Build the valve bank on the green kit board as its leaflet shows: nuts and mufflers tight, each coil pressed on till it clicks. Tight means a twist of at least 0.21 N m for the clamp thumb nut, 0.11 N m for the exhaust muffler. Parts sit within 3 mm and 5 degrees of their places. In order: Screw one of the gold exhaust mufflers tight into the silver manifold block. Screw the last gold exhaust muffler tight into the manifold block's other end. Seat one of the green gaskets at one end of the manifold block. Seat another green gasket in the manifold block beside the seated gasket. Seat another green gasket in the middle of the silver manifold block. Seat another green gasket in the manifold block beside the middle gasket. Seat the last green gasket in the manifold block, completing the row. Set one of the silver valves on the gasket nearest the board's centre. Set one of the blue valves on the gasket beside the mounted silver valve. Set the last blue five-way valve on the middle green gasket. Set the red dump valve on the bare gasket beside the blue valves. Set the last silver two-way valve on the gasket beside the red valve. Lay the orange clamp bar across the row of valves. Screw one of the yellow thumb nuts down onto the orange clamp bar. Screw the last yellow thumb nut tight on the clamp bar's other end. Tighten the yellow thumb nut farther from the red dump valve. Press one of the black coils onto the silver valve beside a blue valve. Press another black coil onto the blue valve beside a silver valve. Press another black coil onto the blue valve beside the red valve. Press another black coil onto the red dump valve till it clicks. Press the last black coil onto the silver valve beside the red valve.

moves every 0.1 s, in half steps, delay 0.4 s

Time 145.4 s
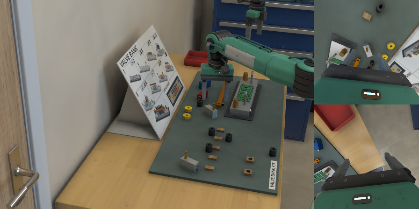C527 R613673763500600500558500582110e703626788 L556686633500600501400500501066e614631560

hold
L502504501500502500460
L502512501500502500460
L503526499500500500470
L503534499
L503530499
L502518501
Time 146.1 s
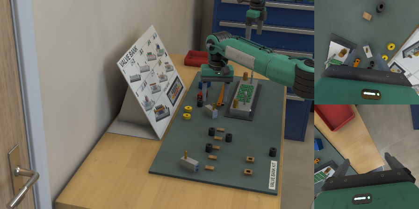C527 R613673764500600500558500582110e703626788 L555688633500600501400500501052e614632560

L503508502
hold
hold
hold
L503496499500500500478
